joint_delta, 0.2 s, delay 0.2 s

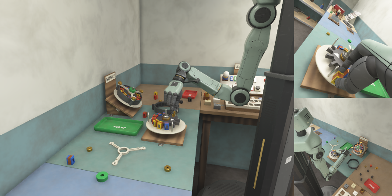R joints -42 0 118 50 -100 -61, 243 377 97, -12 20 -97, -49 84 23, 9, tips 19 35 149, 21 72 151, 8 54 76, -14 51 67. Torso joints 654. Base. Camera -581 990 512, 83 -46 -32, -48 -87 0

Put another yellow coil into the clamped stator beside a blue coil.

R492496505487512514491t501509498i502492498m500500500r500499500 B500500500
